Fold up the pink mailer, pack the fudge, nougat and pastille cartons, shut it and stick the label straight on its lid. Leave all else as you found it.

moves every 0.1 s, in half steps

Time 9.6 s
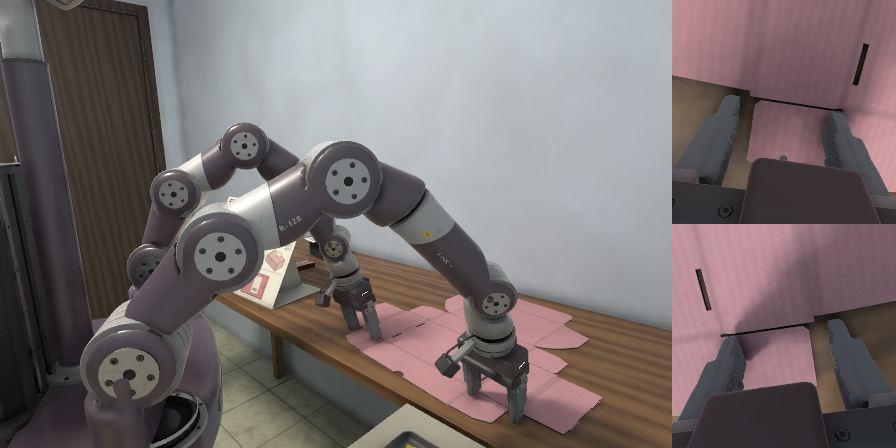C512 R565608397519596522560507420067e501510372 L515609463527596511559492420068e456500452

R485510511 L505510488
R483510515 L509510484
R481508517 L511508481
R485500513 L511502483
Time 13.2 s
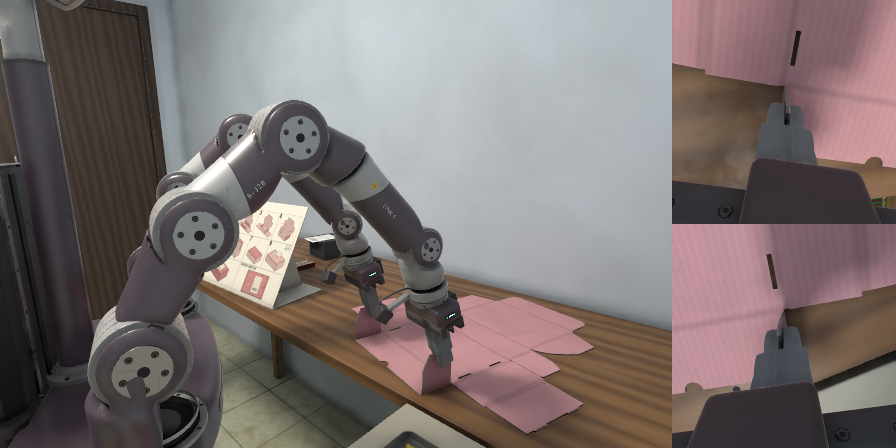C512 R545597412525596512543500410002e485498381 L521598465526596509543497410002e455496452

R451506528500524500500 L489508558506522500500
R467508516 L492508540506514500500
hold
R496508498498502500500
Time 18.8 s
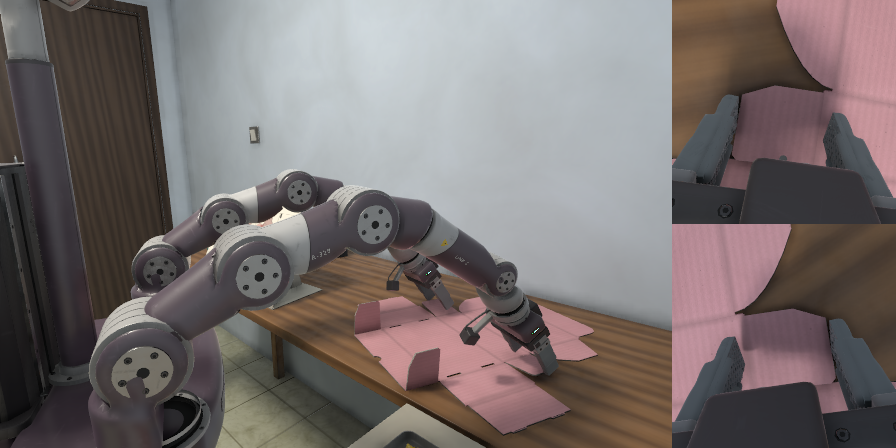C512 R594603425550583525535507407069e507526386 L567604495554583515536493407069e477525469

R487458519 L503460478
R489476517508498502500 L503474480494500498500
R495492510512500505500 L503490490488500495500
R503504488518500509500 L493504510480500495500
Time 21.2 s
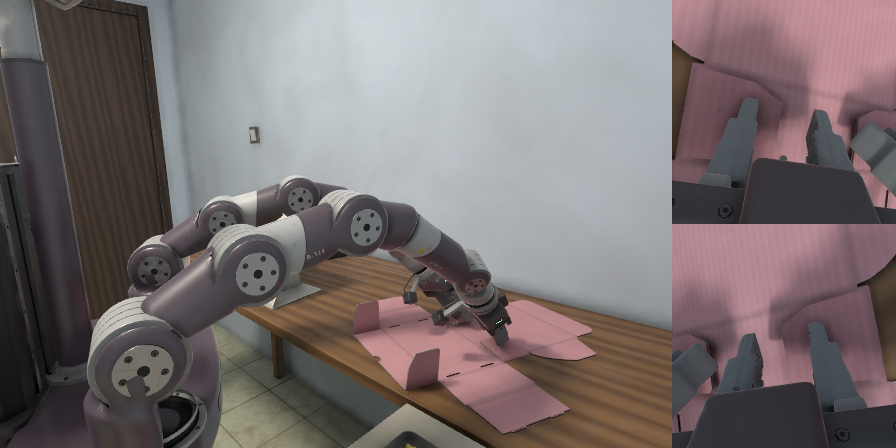C512 R585603448543577546534533412040e505529393 L576604471563577494533466412040e480528462

R508444470494500502519 L487446527504500506517
R516410459490500497500 L484412541510500505500
R511406446486500495505 L469406549514500507504
R498436426484500497500 L447434555514500509500
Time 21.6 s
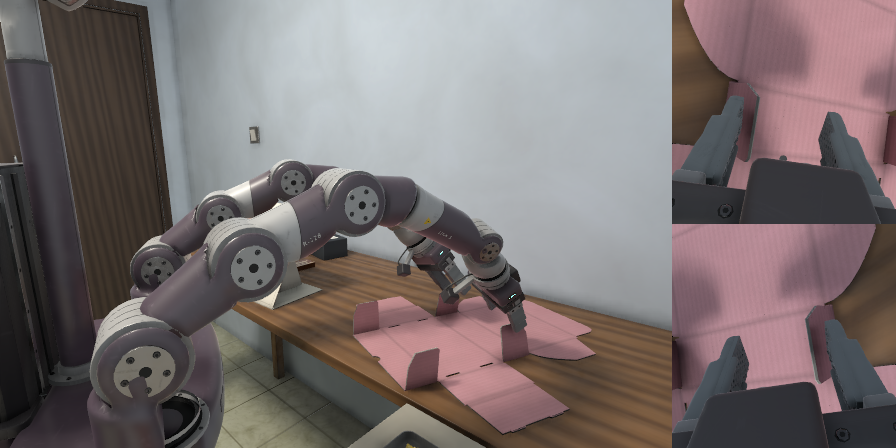C512 R588588439545580540535525410062e503520389 L572589480560580500534475410062e475519464

R485468407482498501500 L427468558513500513503
R475488399482498505500 L413488560511502515500
R469496396482498505504 L407498557509502516500
R469504394482498505500 L407504559509502516500
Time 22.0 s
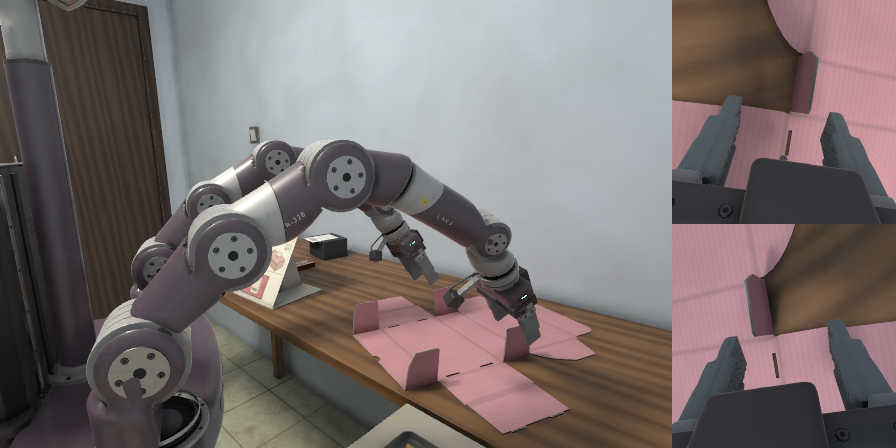C512 R582586418542586530536515408066e499510380 L554587492551586506535485408065e466509467

R473510395484498505500 L409510561507502516504
R481520397488500507500 L417518564505500512500
R487530401492500508504 L425530564501500510500
R490550423494500506500 L441548549500500508500
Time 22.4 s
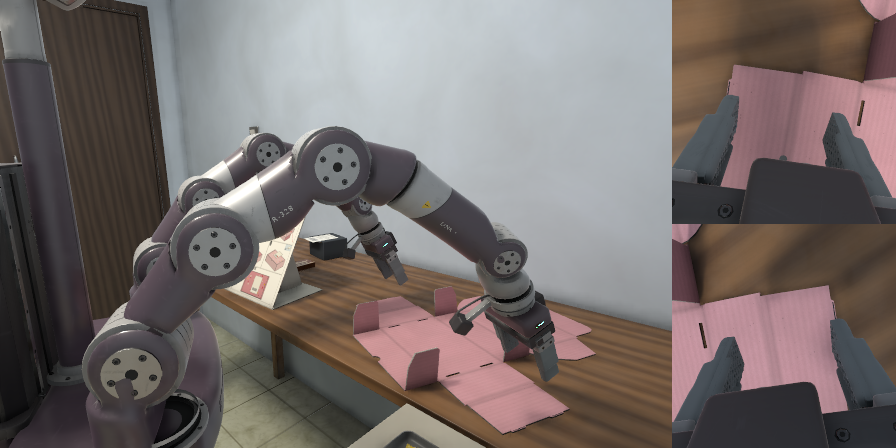C512 R579592397538589524536509407070e498506372 L538593505545589508536490407069e460505473

R492560452496500504500 L460560530500500506500
R495542476 L479542515
R496514492 L492514506
hold
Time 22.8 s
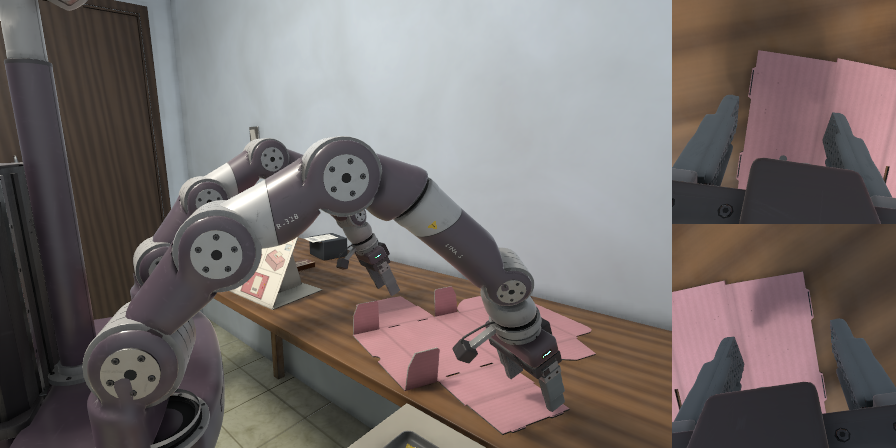C512 R579599393537590523536509407070e500509369 L535600508543590508536491407069e460507476

hold
hold
L500500500
R500510500 L498512500
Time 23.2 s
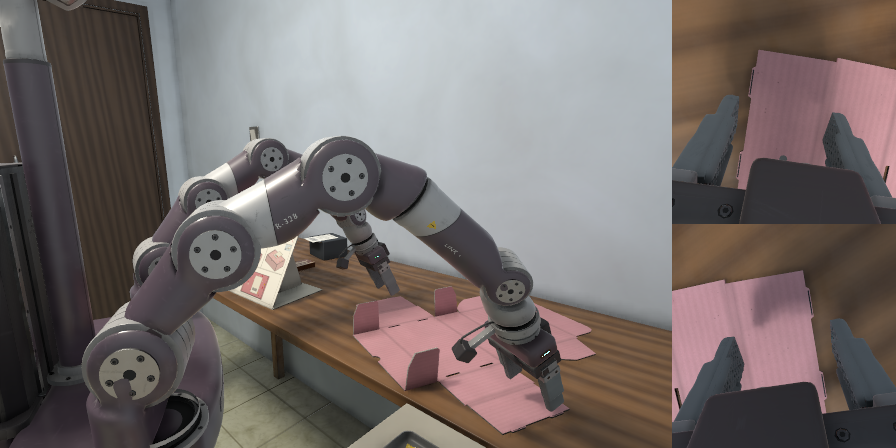C512 R579599393537590522536508407070e500509370 L535600508543590508536491407069e460507476

R500532500500498500500 L496532502
R500546500 L494546504500498500500
R502544500 L496546502
R498530502 L498530496
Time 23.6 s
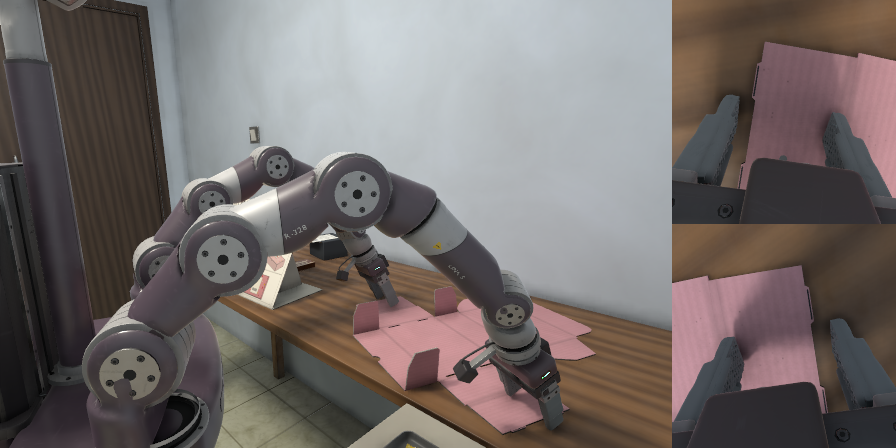C512 R579608393537590523537508407070e503514370 L534608508543590509537491407069e463512478

R493512510 L503514488
R491512516 L505514482
R489512521 L507512476
R489506521 L507508476
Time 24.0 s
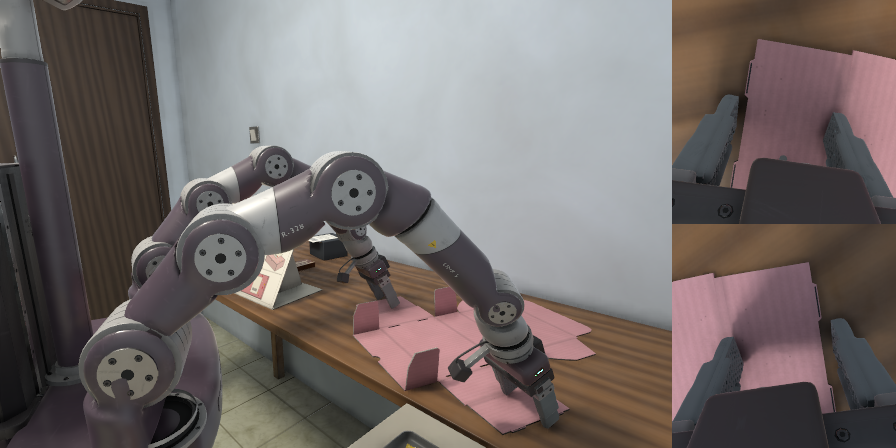C512 R578608395538590521537506407071e503514372 L535608507542590511537494407070e463512476

R493498516 L507500482
R495486512 L507488486
R497468512 L507470488
R491456514 L505456482
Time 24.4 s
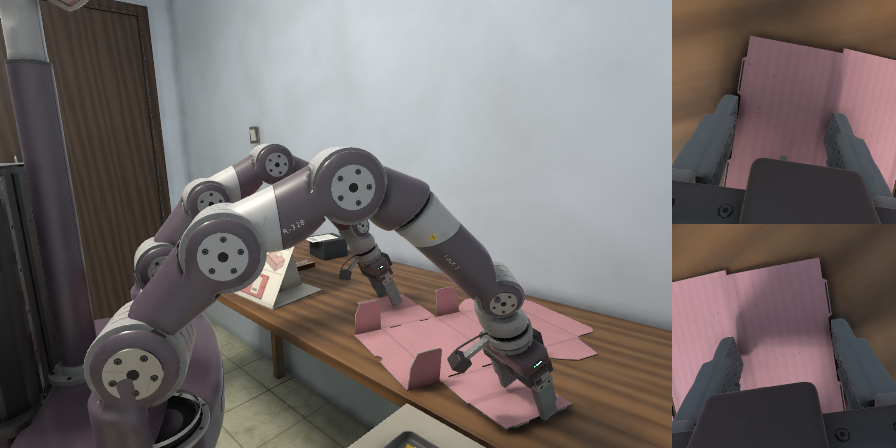C512 R578604397537590521537507407072e502512372 L536605505542590510537493407070e463510475

R487454519 L503454476
R487460525 L505460472
R486466531 L510466470
R489476527506500504500 L509476472494500500500
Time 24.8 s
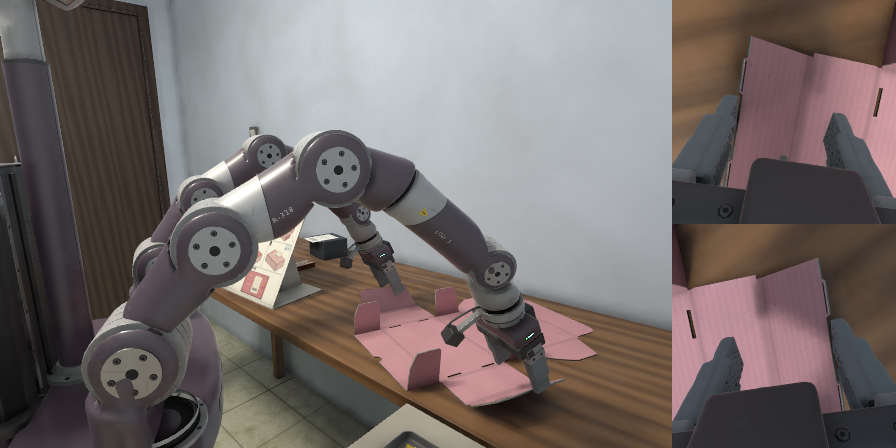C512 R576595400538590521536507407071e498507373 L537596501542590510537493407070e461506472

R491488520510500505500 L507488480490500497500
R498502502514500505497 L500500496486502495500
R507512482518500507497 L493510518482502493500
R512520469518500509497 L486518531482500493497
